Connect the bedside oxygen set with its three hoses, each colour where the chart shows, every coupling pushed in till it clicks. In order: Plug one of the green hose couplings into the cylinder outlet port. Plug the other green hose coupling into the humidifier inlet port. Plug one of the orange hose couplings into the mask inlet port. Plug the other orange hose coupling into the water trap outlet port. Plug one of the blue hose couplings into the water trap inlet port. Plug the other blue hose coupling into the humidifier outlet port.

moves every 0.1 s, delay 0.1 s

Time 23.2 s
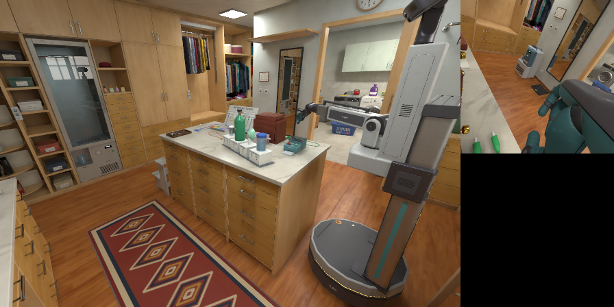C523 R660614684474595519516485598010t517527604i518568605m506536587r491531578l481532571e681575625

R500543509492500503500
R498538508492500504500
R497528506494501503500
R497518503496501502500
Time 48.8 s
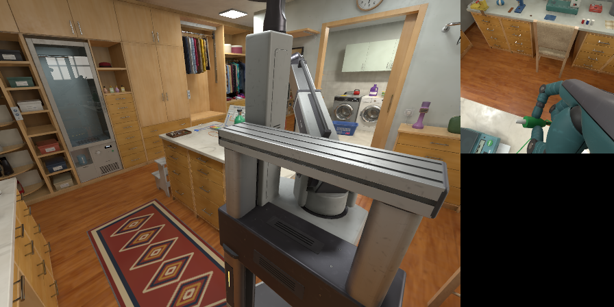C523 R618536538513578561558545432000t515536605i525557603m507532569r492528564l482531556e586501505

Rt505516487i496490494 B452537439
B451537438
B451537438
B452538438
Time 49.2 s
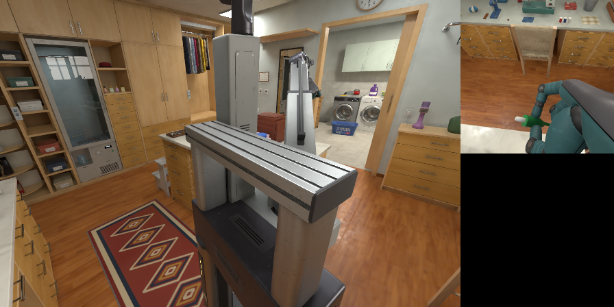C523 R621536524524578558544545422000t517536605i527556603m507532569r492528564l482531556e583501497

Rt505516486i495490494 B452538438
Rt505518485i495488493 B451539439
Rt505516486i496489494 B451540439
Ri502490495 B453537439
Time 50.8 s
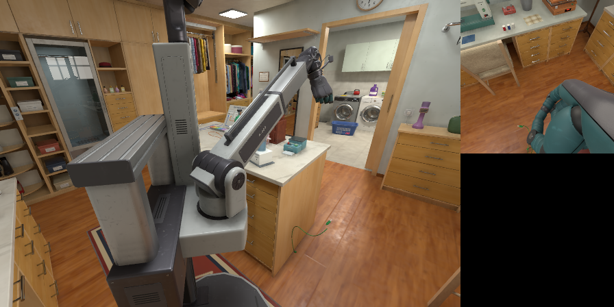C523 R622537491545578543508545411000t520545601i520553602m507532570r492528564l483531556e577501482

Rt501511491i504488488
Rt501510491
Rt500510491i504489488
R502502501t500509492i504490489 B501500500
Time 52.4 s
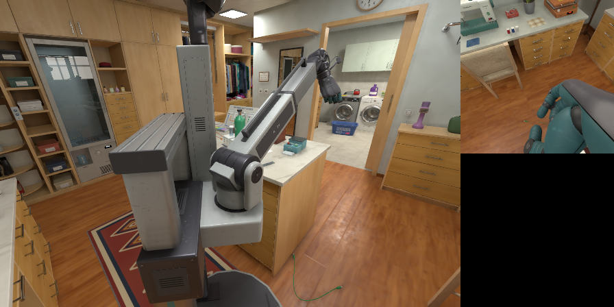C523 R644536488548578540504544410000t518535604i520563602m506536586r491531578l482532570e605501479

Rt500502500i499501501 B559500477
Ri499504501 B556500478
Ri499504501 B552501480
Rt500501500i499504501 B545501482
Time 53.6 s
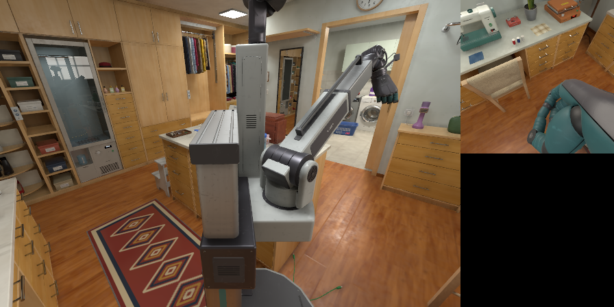C523 R692536475552578535495544410000t518548598i520557598m506534583r491530574l483531565e648501470

Rt501504498i501498499m500499496r500499496l501499496
Rt501500500i500501501m500499496r500499496l500499496
Rt500495502i500504502m500499496r500499496l501500496
Rt499491505i499508504m500499496r500499496l500500496
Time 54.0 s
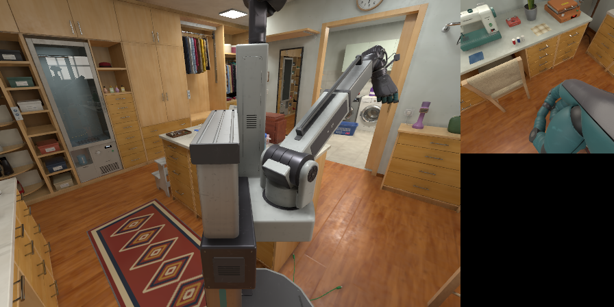C523 R692536475552578535495544410000t519548599i520559600m507533578r492529570l483530560e648501470

Rm500499496r500500496l500501498
R501502499t501505497i501494497m500500497r500501498l500501502
R501504499t503518486i504481488m500500499
R501507499t504523480i505477482m500500499r500501498l500500502e500504501
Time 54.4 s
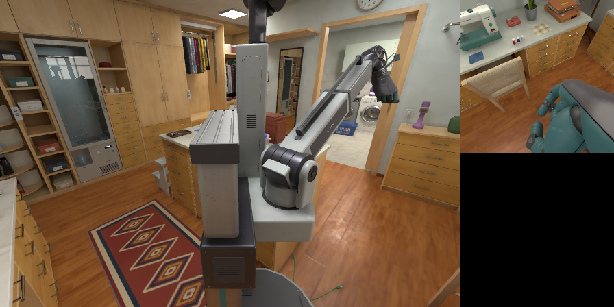C523 R692536475552578535495544410000t519544601i520561601m507532574r492529567l483531558e648501470

R501511498t503516487i504485489m500500498r500500497l501500500e500508501
R501514498t502512491i503490493m500499496r500500496l500500496e500511501
R502516499t501508494i502493496m500499496r500500496e501513501
R502520499t500503497i501497498m500499496r500500496l500500497e501517501
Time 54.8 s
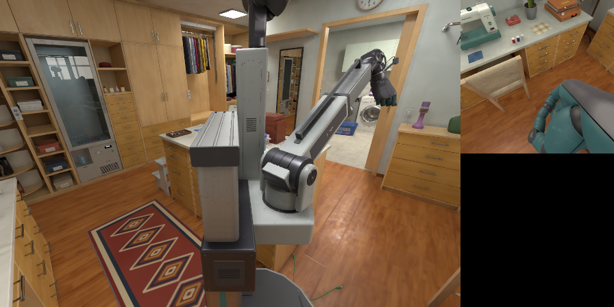C523 R692541475552578535495544410000t519548599i520557599m507532571r492529565l483531556e648507470

R501523499t499499500i500501501m501499496r500499497l501499498e500519500
R501525498t499494503i497506503l501499498e500522501
R501528499t499492505i498508504m500501500l501500500e500524500
R501528499t499493504m500502504r500501501l500500504e500524501
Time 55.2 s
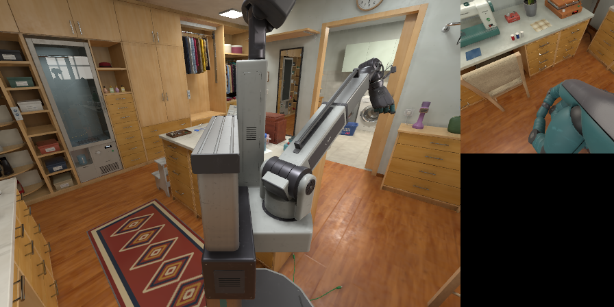C523 R692551475552578535495544410000t518544600i520560601m507531567r492528562l483530553e648517470

R501522499t500504497i500495497m499502508r500501504l500501508e500519501
R501521498t502517487i503483489r499501504e501518500
R501523498t504524479i505477482m500500503r499501501l501500504e500520500
R501524499t504518486i504484488m500500499r500500497l501500500e501521501
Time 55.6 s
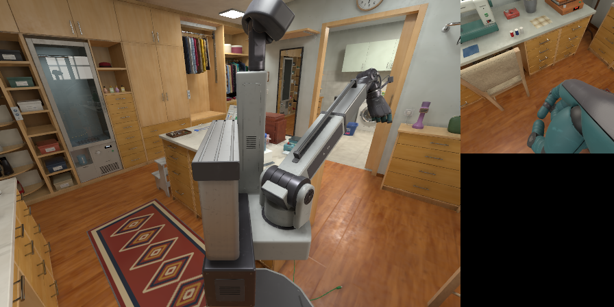C523 R692561475552578535495544410000t518547598i520556598m507533574r492529567l483531559e648527470

R501521499t503514490i503489492m500499496l501500496e500518501
R501521499t502510494i502492496m500499496e500518501
R501523499t501505497i501496498m500499496r500499496l500500496e501520501
R501522499t501500499i501500500m500499496e500518500
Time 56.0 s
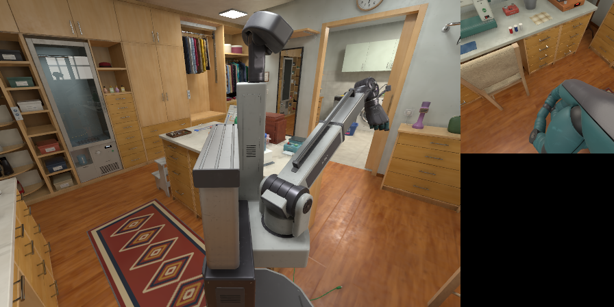C523 R692570475552578535495544410000t518548599i520557599m507532570r492529564l483531556e648537470

R501522499t500495502i500505502r500499497l500499498e500519501
R501524499t499491504i499508503l501500500e500520501
R501521499t499493504i499507503m500501502r499501501l501500503e500517500
R501519498t500502499i500498499m500502507r499502504l501501507e500516500
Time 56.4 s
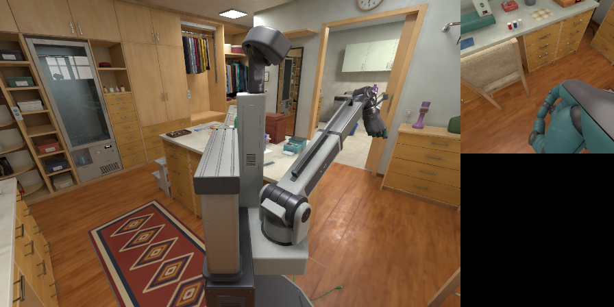C523 R692580475552578535495544410000t517541602i519563602m507531567r493528561l483530554e648546470

R501522498t503515489i503485491m500502508r499501505l501500507e501519500
R502523499t504524480i505477483m500501504r500501502l501500504e500519500
R501523499t504519485i505483487m500500499r500500498l501500501e500520502
R501520499t503514490i503488492m500499496r500500496l500500497e500517501
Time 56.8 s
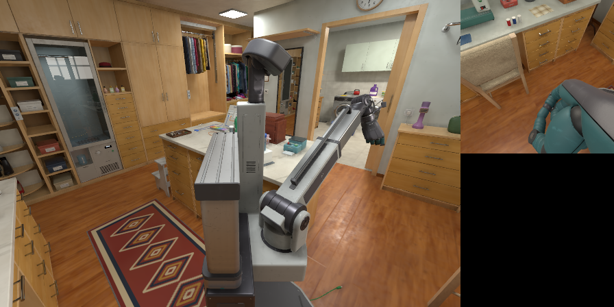C523 R692589475552578535495544410000t518547598i520556598m507533574r492529567l483531559e648555470

R501521499t502510493i502492495m500499496l500500496e500518501
R501523499t501505497i501496498m500499496r500499496e500520501
R501524499t501500499i501500500m500499497l501500497e500521501
R501524499t500495502i500505502m500499497r500499497l501500497e500520500
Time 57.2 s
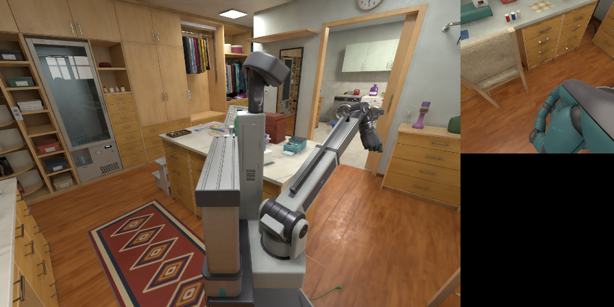C523 R692598475552578535495544410000t518547599i520557599m507532569r492529563l483531555e648564470

R501524499t499491504i499508503l501500499e500520500
R501524499t499493504m500501502r499501501l501501503e500521501
R501524499t501505497i501495497m500502507r499501504l500501507e500520500
R501524499t503518487i504483489r499501504l500500507e500520500
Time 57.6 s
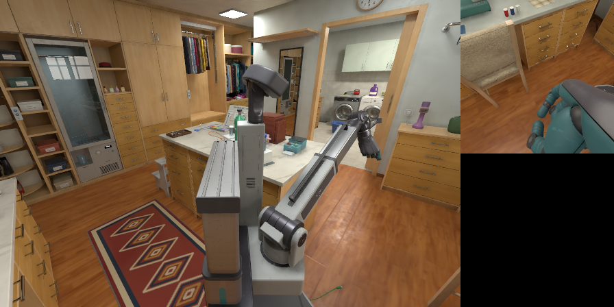C523 R692608475552578535495544410000t518540603i519564602m507532568r492529563l483531554e648574470

R501524499t504524480i505477483m500501503r500501501l501500504e500520500
R501523499t503516488i504486491m500500497r500500497l501500499e500520501
R501524499t502511492i503491494m500499496l501500496e500520501
R501520499t501507495i502495497m500499496e500517500
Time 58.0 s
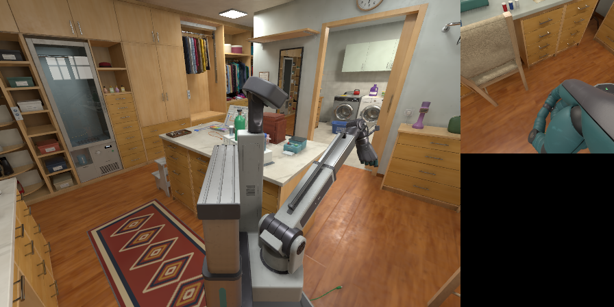C523 R692618475552578535495544410000t519547599i520556599m507533572r492529565l483531557e648584470

R501521499t500502498i501499499m500499497r500499497l500500497e500517500
R501523499t499497501i500503501m500499497r500499497l500500497e500519500
R501523499t499492504i498507504m500499497e500520500
R501521499t499492504i498507503m500501501r500500499l501500502e500518501
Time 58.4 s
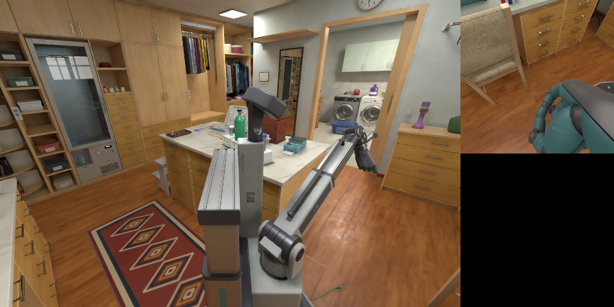C523 R692627475552578535495544410000t518545599i520559600m507531568r492528562l483531553e648593470

R501518499t500501500i500499500m500502506r499501503l501500506e500515501
R501515499t502515490i503485491m500502507r499501504l501500507e500512501
R501512499t504524480i505478483m500501504r499501502
R501509499t504518485i505483488m500500499r500501498l500501501e500506501
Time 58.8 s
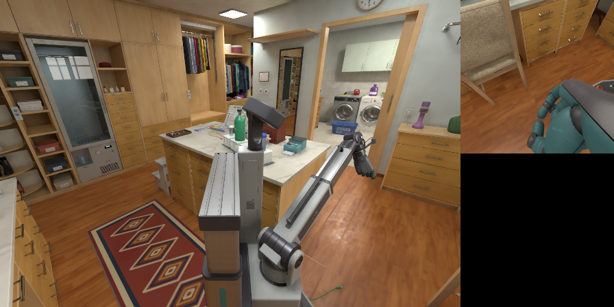C523 R692634475552578535495544410000t518547599i520556599m507533573r492529566l483530558e648599471

R500506499t503512491i503489493m500499496r500500496l500500497
Rt502508495i502494497
Rt501503497i501498498m500499497r500499497l501500497
Rt500498500i500502500m500499497r500499497l501500497
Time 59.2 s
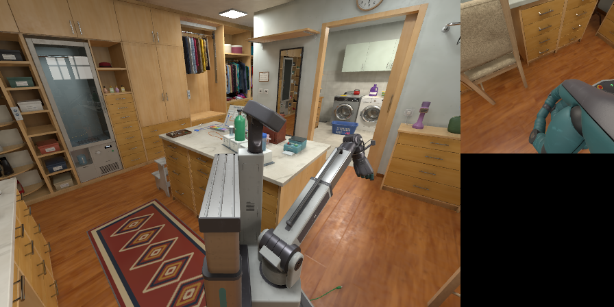C523 R692635475552578535495544410000t519547599i522556599m507532570r492529563l483530555e648601470

Rt499494503i498506503m500499497r500499497
Rt499492504i498507503m499500500r500500499l500501501
R501503499t499497502i499503502m500501504r500501502l501500506
R501507499t502511493i502490494m500502507r499502505l501500508e500503500
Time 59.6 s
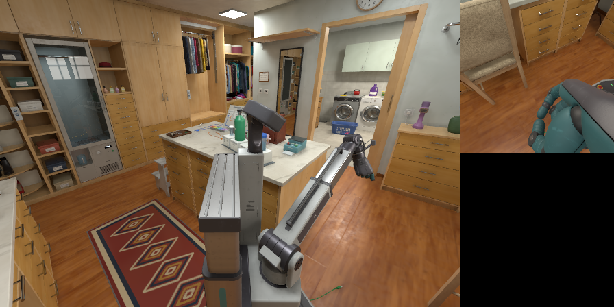C523 R692635475552578535495544410000t517541602i520562602m507531568r492528562l483531554e648601470

R501513499t504522484i504480486r499501503l501500506e500509500
R501519499t504522482i503480484m500501502r499501499l501500502e500516501
R501524499t503514489i502487492m500499496r500500496l500500497e500521501
R501529499t503510493i502491495m500499496e500525500
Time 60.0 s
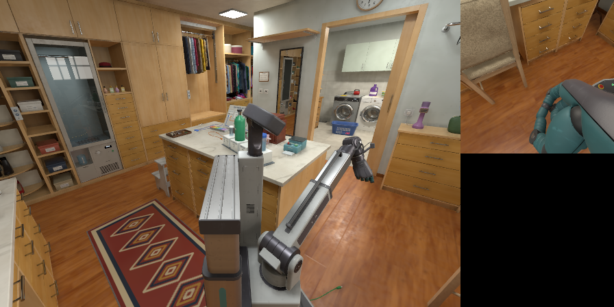C523 R692642475552578535495544410000t517547599i520556598m507533573r492529566l483531559e648608470

R501528499t503505497i502496498m500499496r500499497l500500496e500524500
R501525499t502500499i501500500m500499497r500499497l501500497e500522501
R501523499t501496502i500504502m500499497l501500497e500519500
R501523499t499492504i498508503r500499497l501500499e500520501
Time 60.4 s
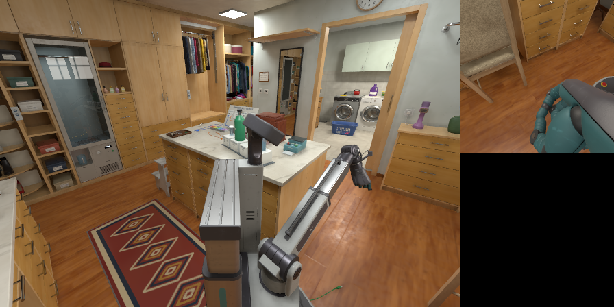C523 R692653475552578535495544410000t518546599i521557600m507532568r492528562l483530554e648619470

R501524499m500501502r500501501l501501504e501521501
R500522499t501503498i501497498m500502507r499501504l501501507e499518500
R500523499t503516488i503484490m500502507r499501505l501500507e499519500
R501523500t505524479i505477482m500501504r499501501e500520501
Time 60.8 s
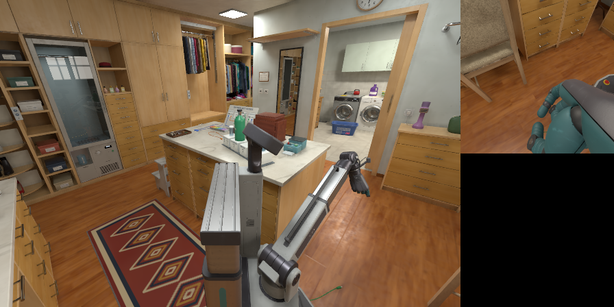C523 R692662475552578535495544410000t517543601i520560601m507532571r492529565l483531557e648629470

R501521500t504518485i504484488m500500499r500500498l500500501e501518501
R501516499t503513491i503489493m500499496r500500496l500500497e500513501
R501510499t502509494i502493496m500499496
Rt501504497i502497498m500499496r500500496l501500496
